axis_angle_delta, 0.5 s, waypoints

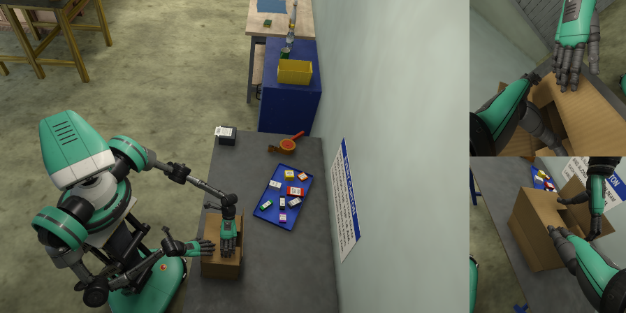R 409 46 971, -3 -5 -100, 61 79 -5, 32, tips 55 104 75, 27 144 95, 4 157 97, -17 145 97, -40 123 85. L 523 166 995, 1 0 -100, -37 93 0, 96, tips 18 35 107, 21 -130 106, 5 -129 110, -13 -131 104, -31 -124 85. Base. Camera 819 -485 2457, -24 60 -76, 91 41 3

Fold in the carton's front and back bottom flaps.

right position: -0.2 -0.2 -1.1; rotation: -0.71 0.71 -0.04 3.4; gripper: 1.7; thumb: 0.0 0.0 0.0; index: 0.0 -0.1 0.1; middle: -0.1 -1.3 1.4; ring: -0.1 -0.3 0.4; little: 0.0 0.0 0.0
left position: 3.5 3.1 8.3; rotation: -0.15 0.35 -0.92 0.8; gripper: 9.6; thumb: -0.3 0.1 0.0; index: 0.0 0.0 0.1; middle: -0.1 -0.1 -0.2; ring: 0.0 0.0 0.0; little: 0.0 -0.1 -0.1
base: 0.0 0.0 0.0
